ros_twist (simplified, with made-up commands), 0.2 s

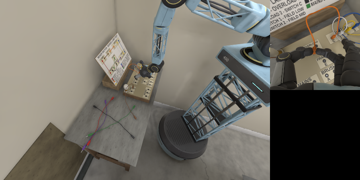R 534 -420 919, 31 -48 -82, -88 -46 -6, 6, tips 0 -18 157, 30 95 176, 0 12 160, -30 94 176. Base. Camera 820 333 1732, -20 -58 -79, -96 26 6

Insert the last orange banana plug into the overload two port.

twist: {linear: {x: 0.018, y: -0.040, z: 0.027}, angular: {x: -0.98, y: -0.20, z: -0.23}}
gripper: {position: 0.000}
thumb: {thumb_x: 0.000, thumb_y: 0.000, thumb_z: 0.000}
index: {index_x: 0.000, index_y: 0.000, index_z: 0.000}
middle: {middle_x: 0.000, middle_y: 0.000, middle_z: 0.000}
ring: {ring_x: 0.000, ring_y: 0.000, ring_z: 0.000}
cmd_vel: {linear: {x: 0.000, y: 0.000}, angular: {z: 0.00}}
